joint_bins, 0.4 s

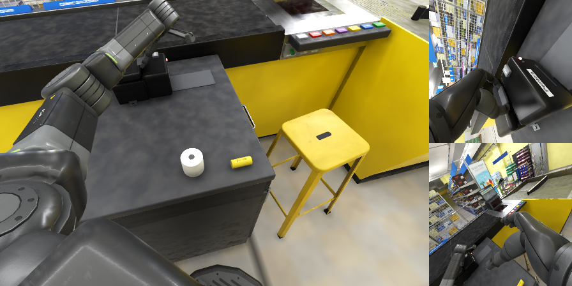R joints 112 21 -60 123 -125 88 -41, 387 81 473, 32 84 -44, 95 -31 9, 96, tips 15 -12 123, 21 106 124, 4 106 125, -13 107 122, -28 104 102. L joints 71 51 -51 57 19 -90 29, 544 628 121, -39 40 -83, -71 -70 0, 28, tips 15 -18 124, 15 -77 125, 6 -44 63, -10 -41 57, -22 -41 52. Torso joints 272. Camera 88 43 525, 51 34 -79, 52 -86 -3

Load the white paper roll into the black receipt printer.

128 128 128 128 128 128 128 255 128 128 128 128 128 128 128 128 128 128 128 128 128 128 128 134 155 146 149 162 128 127 34 128 128 128 128 128 128 128 128 128 128 127 127 128 127 127 127
